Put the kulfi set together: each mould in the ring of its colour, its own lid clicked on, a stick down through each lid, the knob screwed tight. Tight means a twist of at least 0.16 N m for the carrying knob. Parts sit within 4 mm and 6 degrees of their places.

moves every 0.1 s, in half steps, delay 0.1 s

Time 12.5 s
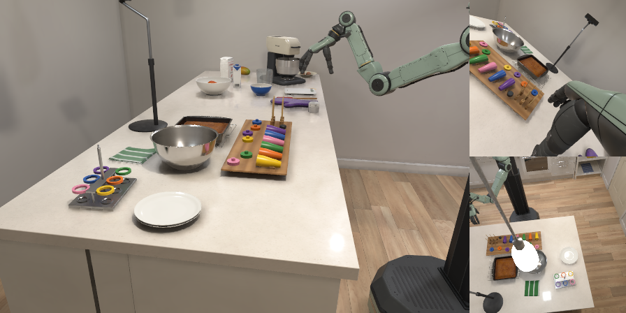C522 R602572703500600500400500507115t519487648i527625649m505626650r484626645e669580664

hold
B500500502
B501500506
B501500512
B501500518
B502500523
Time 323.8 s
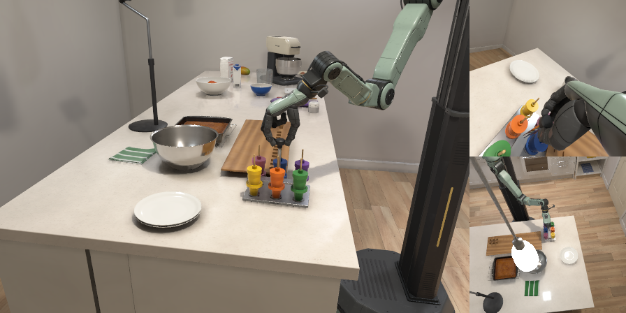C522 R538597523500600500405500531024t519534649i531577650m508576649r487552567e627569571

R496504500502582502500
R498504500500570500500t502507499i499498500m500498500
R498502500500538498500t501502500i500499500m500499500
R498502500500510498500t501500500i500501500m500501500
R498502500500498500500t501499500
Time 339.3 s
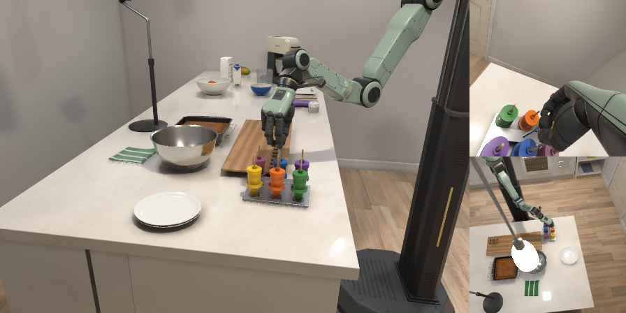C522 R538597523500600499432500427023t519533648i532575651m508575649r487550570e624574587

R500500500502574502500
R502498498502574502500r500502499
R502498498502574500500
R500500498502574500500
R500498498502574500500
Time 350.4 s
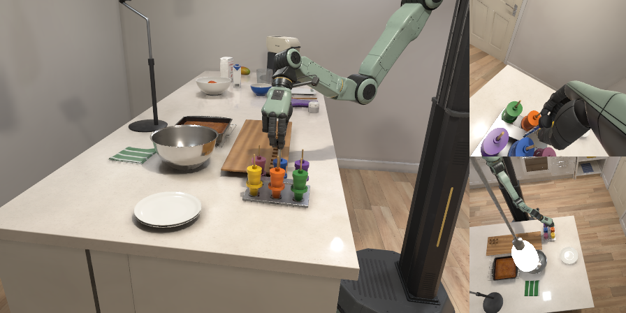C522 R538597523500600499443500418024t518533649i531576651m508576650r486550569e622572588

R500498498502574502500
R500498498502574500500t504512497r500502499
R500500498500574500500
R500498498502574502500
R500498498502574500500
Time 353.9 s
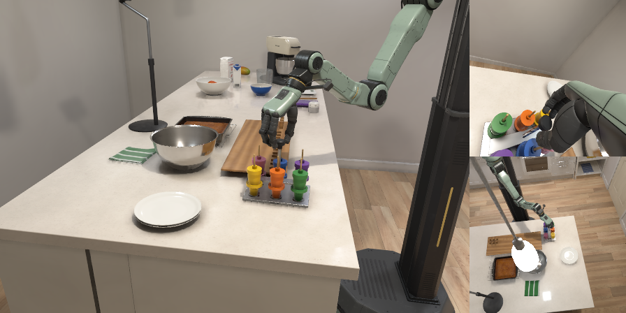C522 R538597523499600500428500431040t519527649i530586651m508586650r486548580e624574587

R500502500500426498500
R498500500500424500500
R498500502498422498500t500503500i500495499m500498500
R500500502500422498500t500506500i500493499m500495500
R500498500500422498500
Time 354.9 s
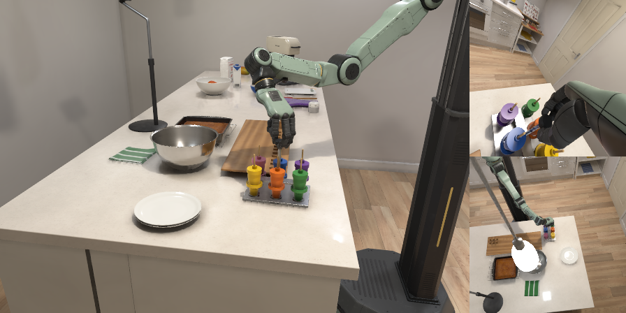C522 R538597523499600499552500415027t520532649i531578650m508577650r486548580e596546580

R502498502502502500500t500508499i500497499m500499499r500500499
R502498502502532500500t501512498i499494499m500498499r500500496
R502498502500550500500t501510498m500497499
R502498502498558500500t502510498i499494499m500496499r500500496
R502500500498568500500t503510498m500495498r500500497
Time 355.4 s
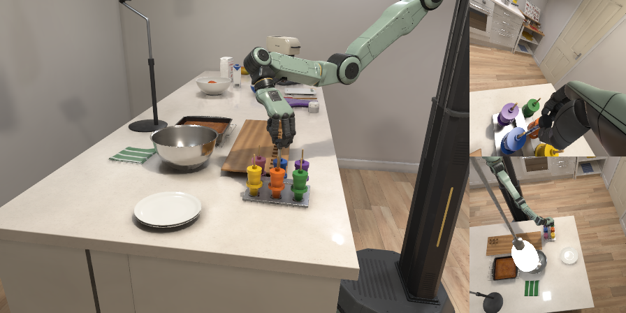C522 R538597523499600500534500406024t518535649i531579650m508577650r486548576e602556584

R500500500500576500500r500500497
R502500500500578500500r500501497
R502500500500578500500
R502500498500580500500i499494498r500501497
R502500498500578502500
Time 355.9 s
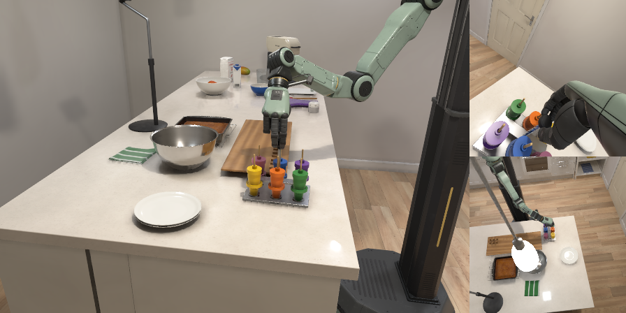C522 R538597523500600500464500407024t519534649i531578650m508576649r486549572e619570588

R502498498500576502500t503511498r500501497
R500498498500574502500
R500498498500574502500
R500500498500576502500t504511497m499497499r500501499
R500500496500576502500
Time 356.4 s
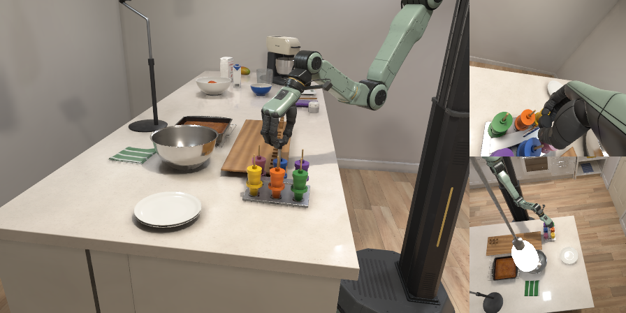C522 R538597523500600500411500454024t519534649i531578650m508576649r486551568e629575584

R500498496500574500500
R498498496502574500500
R498498496502578502500
R498498496502580502500
R498498496502580500500
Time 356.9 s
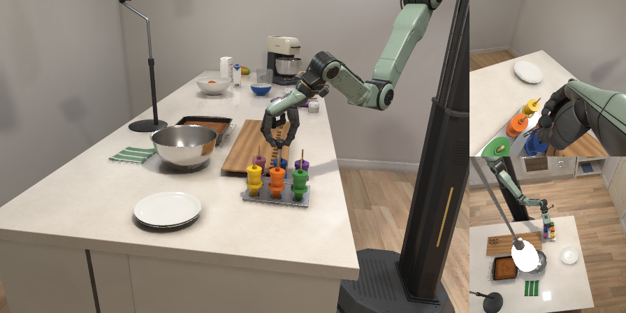C522 R539597523500600499405500532024t519534649i531578650m507576649r486551568e628570573

R498498496502582500500
R496498496502580500500
R496498498502556500500
R496496498502524502500
hold
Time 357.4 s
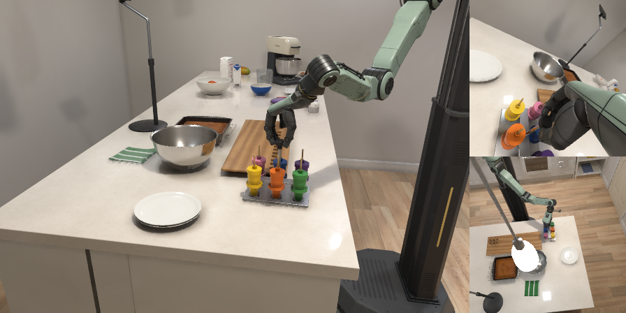C522 R539597523500600500436500577024t518534648i531578650m507576649r486551568e621559562

R496498498500500500500
hold
Rt504510498i499495499
Rt502505499i500498499m500499499
R496498498500498500500t500499500i500501500m500501500
R496498498500496500500
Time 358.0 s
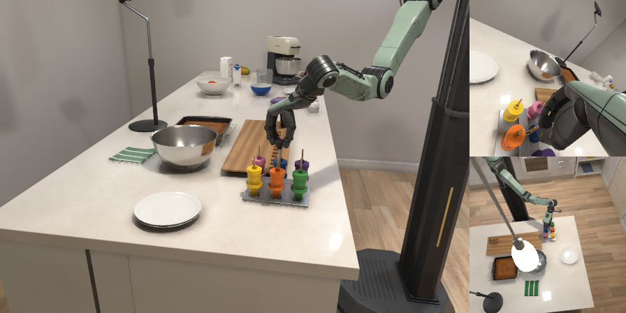C522 R539597523500600500436500577025t518533649i531578650m507577649r486551568e621559562

R496498498500496500500i500501500m500501500
R498498500500496500500t501500500i500501500m500501500
R498498500500494500500t501499500i500502500m500502500
R500500500500472500500t501495500i500506500m500507500r500499502
R500500502500442500500t502494500i500505500r500498506
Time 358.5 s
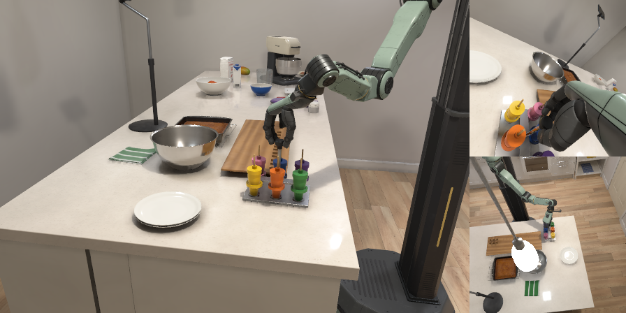C522 R538597522500600500424500565035t519529649i531583650m507582649r486551569e622561563

R500502504500426500500t501496500r500499506
R502500502500422500500t501499500m501502500r500499507
R502500500498422500500t500501500r500499506
R500500500498422502500r500499505
R500500500498422502500
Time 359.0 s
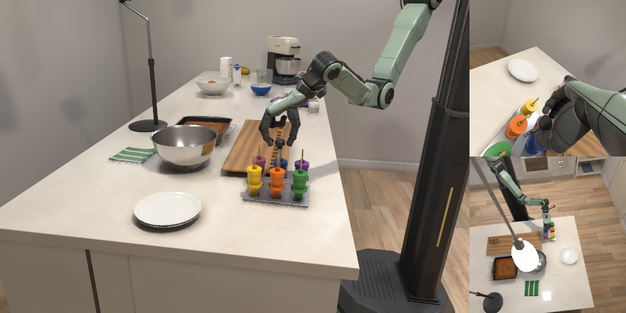C522 R538597523500600500400500503039t519527649i531585650m508585649r486549578e629573577

R500500502500424500500
R500500502500426500500
R500500500498426498500
R498500500498428498500
R498500500498428500500
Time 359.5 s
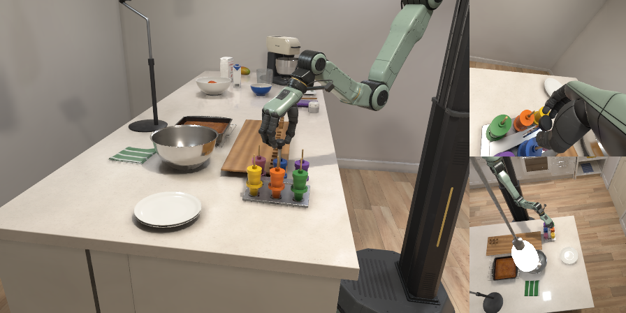C522 R538597523499600501422500437039t520527649i531585650m508585649r486549579e626574586

R500502500498426498500
R500502500500426498500
R498498500500426498500
R500498500498424498500t500503500i500499500m500499500
R500500500498422498500t500505500i500496500m500496500
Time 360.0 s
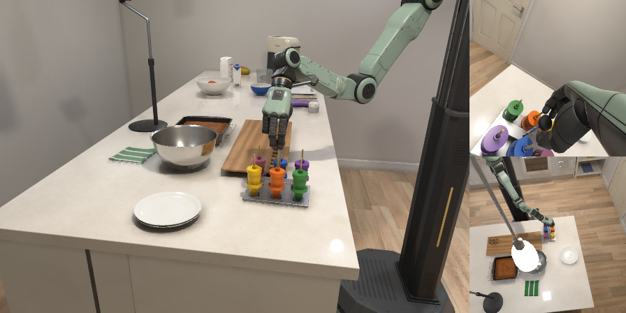C522 R538597523499600500482500402038t520527649i531584650m508585649r486549579e614567587

R500500502500422498500t500505500
R500498500500426498500t500505500i500496500m500496500
R500498500500434498500t500504500i500496500m500496500
R500498500502438498500t500499500i500496500m500496500
R502498500502448498500i500496500m500496500
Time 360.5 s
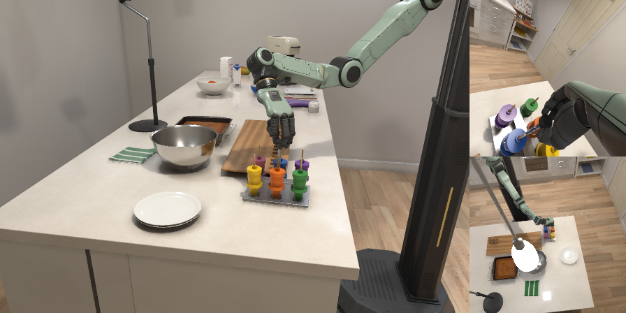C522 R538597523499600500547500412027t520533649i531579650m508579650r486549579e598549581

R500498500500472500500t499499500i500501500m500499500
R500498502500500500500t500506499i500498500
R500498502500530500500t500510498i499497499m500498499r500500497
R502498502500550500500t501510498i499495499
R502498502500556500500t501507498r500500496
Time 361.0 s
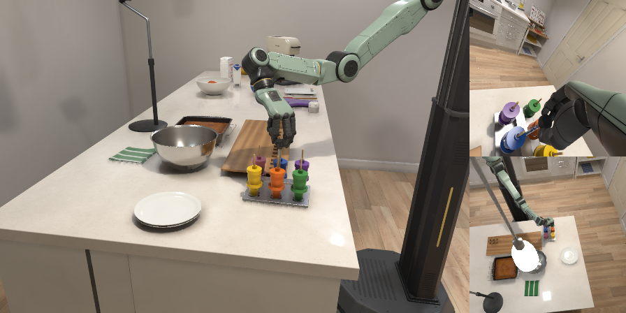C522 R538597523500600500535500406025t518534648i531579650m508577649r486549577e599552582

R502500500500566500500t502508499r500500497
R502500500500576500500t503509498i499495498m500497498r500500497
R502498500498578500500m500497499r500501497
R502498498498578500500r500501497
R502498498500578500500r500501497
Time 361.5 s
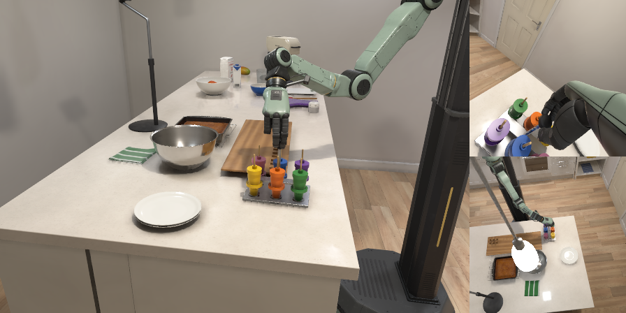C522 R538597523500600500472500404024t518534649i530578650m508577649r486550572e615568588

R500498498500576502500r500501497
R500498496500576502500
R500498496500576502500t503510498r500501497
R500498496500574502500
R500498496502574502500
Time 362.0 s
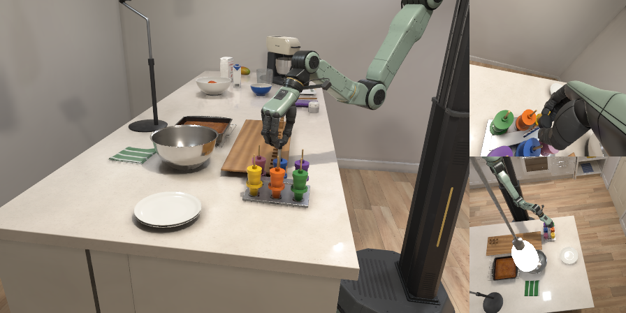C522 R538597523500600499415500447024t519534649i530578649m508576649r486551568e628575586

R500498496502574500500
R498498496500574500500
R498498496502574502500
R498498496502576502500
R498498496502578500500
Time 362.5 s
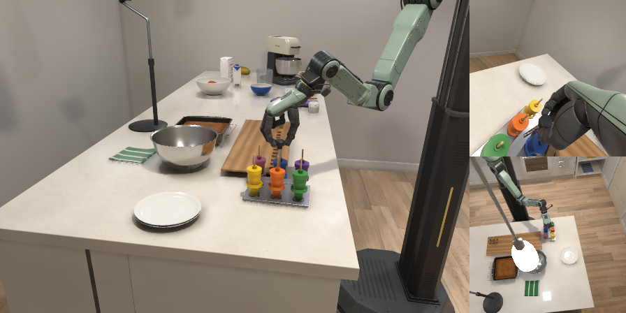C522 R539597523500600499403500523024t518534649i530578649m508576649r486551567e629572576

R498498496502580500500
R496498496502582500500
R496498496502580500500
R496498498502560500500
hold
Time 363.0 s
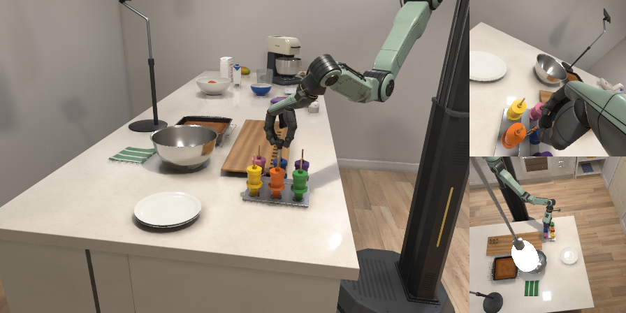C522 R539597523499600499435500576024t517534649i530578649m508577649r486551567e621560562

R496498498502506500500t506511497r500501500
hold
Rt505510498
R496498498500498498500t502505500i500498500m500499500
R496498498500496498500t499500500i500501500m500501500r500499500
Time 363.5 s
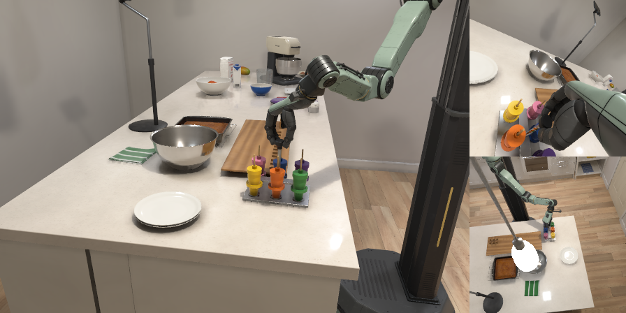C522 R539597523499600499437500578025t518533649i530578649m508577649r486552567e621559562

Rt499500500
R496498498502496500500t500499500m500501500
R496498500502494500500i500501500m500501500
R498500500500494500500t501499500i500502500m500502500
R500500500500476500500t501495499i500506500m500506500r500500501
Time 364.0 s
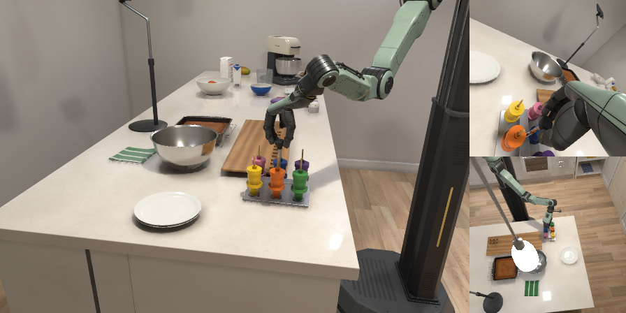C522 R538597523499600500434500575030t517530649i530579649m508579649r486551567e621559562

R500500500500446500500t502495499m500506500r500498506
R502500502500426500500r500499506
R502500504500422500500t501499500r500499507
R502500502500420500500t501501500m500501500r500499506
R500502500500422500500r500499506
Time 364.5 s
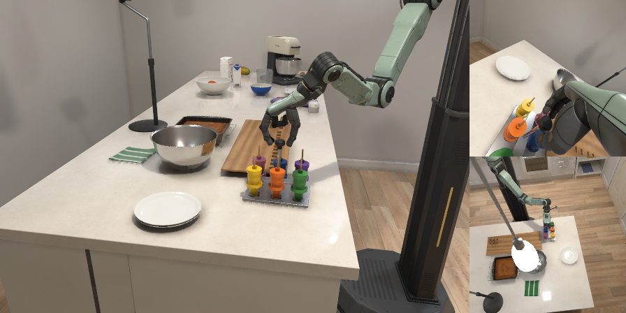C522 R538597523500600501401500512039t519526648i530585649m508585649r486549577e628571574

R500502500498424500500
R500500500498424500500
R500500502498424500500
R500500502498426500500
R498500500498428500500
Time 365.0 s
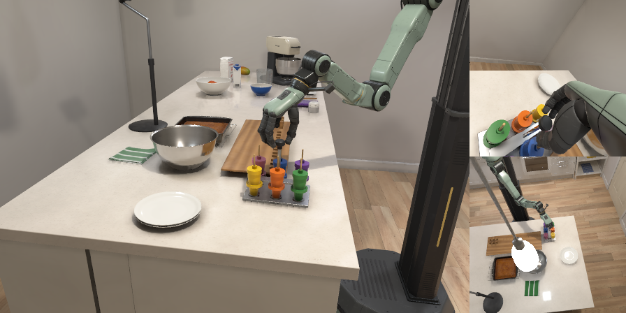C522 R538597523499600500413500450039t519527648i530585649m508585649r486549580e628575585

R498500500500428500500
R500500500500426498500
R500500500498426498500
R498500500498424498500
R500500502500424498500m500499501
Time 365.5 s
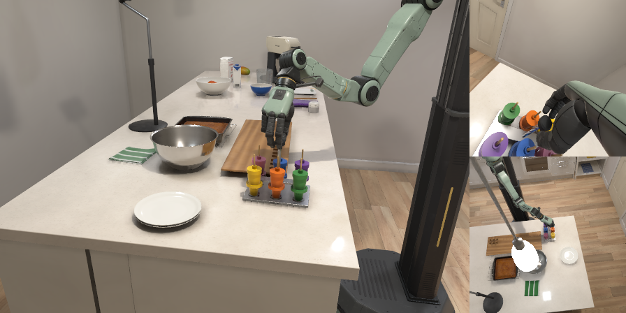C522 R538597523499600500466500406039t519527648i530585649m508585649r486549580e617569587

R500500500500422498500t500504501i500497501m500496501
R500500500500420498500m500495500
R500498500500424498500t500504500i500496500m500494499
R500498500500434498500t500505500i500494500m500494500
R500498500500440498500t500505500i500494500m500495500
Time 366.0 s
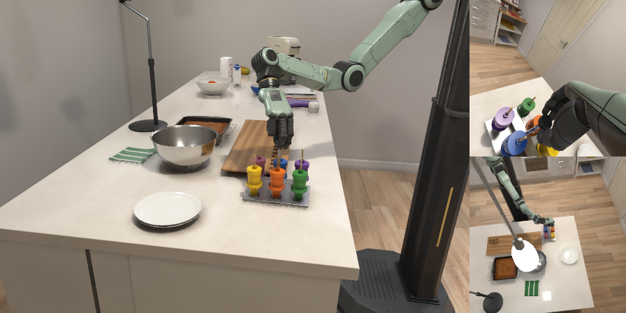C522 R538597523499600500535500406028t520532649i530580650m508578650r486549580e601554583

R502498500500448498500t500505500i500498500m500495500
R502498502500468498500t500502499i500498499m500499499
R502498502502494500500t500506498i500497499m500498499r500500498
R502498502502526500500t500508498i500495499r500500496
R502498502500550500500t500507498i500496499m500497499
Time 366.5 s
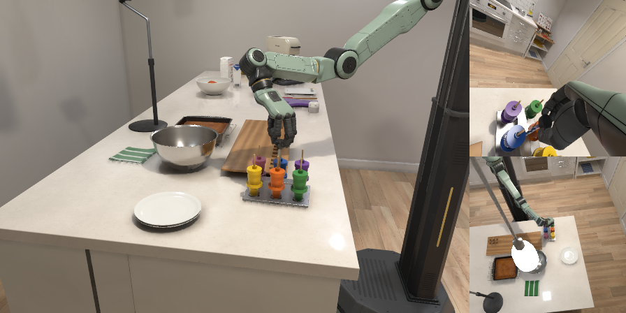C522 R538597523500600500551500414025t519534649i531578650m508576650r486549578e597548581

R500498502498558500500t501508499i499496499m500496499r500500497
R500498500498564500500t502509498i499495499m500495498r500500497
R500498500500574500500t503510498r500500497
R502498500500580500500m499495498r500501497
R502498500500578502500r500501497
